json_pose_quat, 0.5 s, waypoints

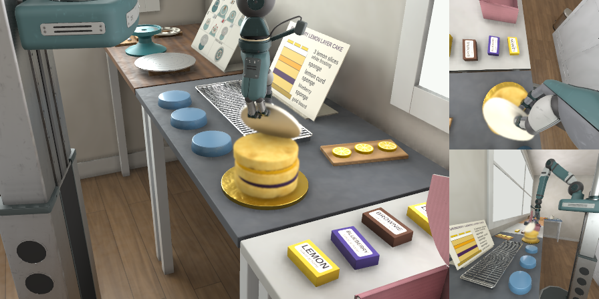R 424 -18 1072, 30 52 -80, -40 -69 -60, 8, tips 16 36 123, 21 58 125, 5 59 125. Camera 269 -979 1469, 6 89 -46, 100 -7 -1
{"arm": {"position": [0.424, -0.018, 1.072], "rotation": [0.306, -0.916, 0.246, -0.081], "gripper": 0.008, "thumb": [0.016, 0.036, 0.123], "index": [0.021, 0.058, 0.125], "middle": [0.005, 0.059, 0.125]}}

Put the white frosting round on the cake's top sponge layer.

{"arm": {"position": [0.405, -0.049, 1.024], "gripper": 0.000, "thumb": [0.016, 0.039, 0.122], "index": [0.020, 0.056, 0.124], "middle": [0.005, 0.058, 0.125]}}
